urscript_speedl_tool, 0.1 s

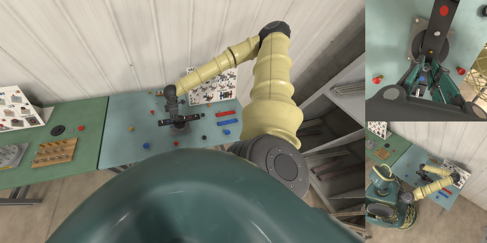R -59 683 478, 0 100 0, 21 0 -98, 18. Base. Head -33 57. Camera 803, 0 84 55, 100 0 0

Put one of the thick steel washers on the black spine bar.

speedl(in_tool([0.002, -0.002, 0.013, 0.00, 0.00, 0.00]), a=5)
rq_move(255)
set_base([0.000, 0.000, 0.00])
set_head([0.00, 0.00])
